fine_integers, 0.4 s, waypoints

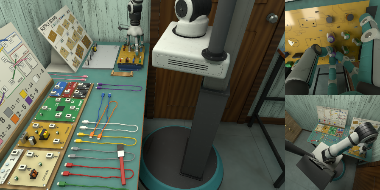R 420 -287 840, 1 0 -100, -71 -71 0, 10, tips 0 -12 146, 90 -29 145, 8 11 146, -8 11 146, -90 -29 145. Base. Camera -31 914 1461, 24 -74 -62, -95 -32 1
42022,-28702,84020,-29033,11987,-125,1004,0,-1202,14594,8956,-2867,14509,804,1100,14588,-758,1106,14587,-8962,-2930,14464,0,0,0

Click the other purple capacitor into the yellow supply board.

41997,-28716,83636,-29034,11979,-133,0,0,887,13150,8992,-2884,14465,-359,-551,13351,381,-462,13349,-9032,-2958,14450,3,-1,1
